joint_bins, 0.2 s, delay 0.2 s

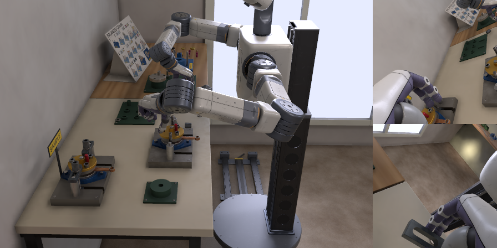R joints 97 23 -98 105 127 -104 -120, 368 -88 117, 0 -1 -100, -92 -40 0, 21, tips 15 26 125, 24 62 126, 7 62 125, -10 43 56, -22 42 51. L joints 93 95 -71 80 137 -89 -62, 415 527 280, 18 -26 -95, -53 79 -31, 38, tips 15 -20 124, 24 -73 125, 6 -73 125, -10 -40 66, -22 -39 59. Torso joints 648. Camera 279 1551 842, 4 -88 -48, -100 -4 -1

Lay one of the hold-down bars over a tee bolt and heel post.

127 104 130 103 134 134 141 17 128 128 128 128 128 128 128 128 128 128 128 128 128 128 128 128 128 128 128 128 128 128 101 128 128 128 128 128 128 128 128 128 128 128 128 128 128 128 128
